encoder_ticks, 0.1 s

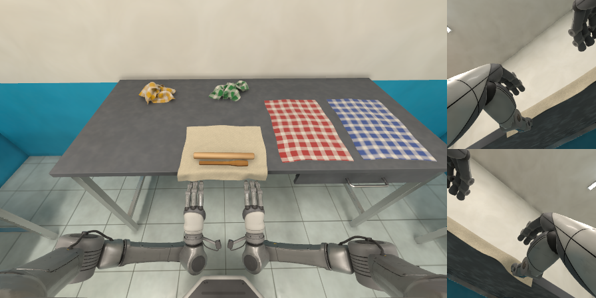R joints 21 29 -86 79 -101 -101 127, 466 -91 785, 100 1 1, -1 0 100, 51, tips 13 19 134, 25 87 136, 7 87 135, -11 90 131. L joints 24 28 -91 79 -97 -105 126, 464 89 784, 100 1 0, 0 0 -100, 60, tips 12 -13 134, 25 -88 135, 6 -89 135, -11 -89 132. Torso joints 689. Base. Head 0 48. Camera 132 0 1386, 67 0 -74, 0 -100 0
2289,2375,1067,2947,900,898,3494,51,13,19,134,25,87,136,7,87,135,-11,90,131,2318,2365,1016,2943,943,851,3476,60,12,-13,134,25,-88,135,6,-89,135,-11,-89,132,689,0,0,2048,2048,2594

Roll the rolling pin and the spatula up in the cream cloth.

2277,2364,1097,2906,857,890,3524,59,13,13,134,25,89,136,7,89,135,-11,90,131,2303,2357,1048,2903,899,847,3505,60,12,-12,134,25,-89,135,6,-89,135,-11,-90,132,690,0,0,2048,2047,2594
